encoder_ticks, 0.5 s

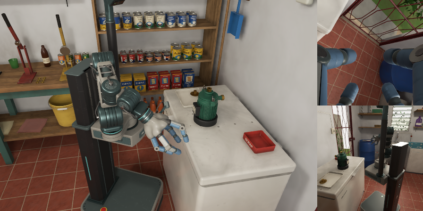R joints 86 -32 -14 122 -47 32 58, 442 -310 277, 73 5 -68, 22 -96 17, 62, tips 0 -41 157, 40 0 158, 0 40 158, -40 0 158. Torso joints 581. Base. Camera 589 -1018 927, -25 80 -54, 95 31 1
3030,1681,1893,3438,1518,2407,2708,62,0,-41,157,40,0,158,0,40,158,-40,0,158,581,0,0,2048

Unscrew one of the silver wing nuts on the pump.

2723,1827,1893,3404,1603,2488,2880,62,0,-41,157,40,0,158,0,40,158,-40,0,158,580,0,0,2048
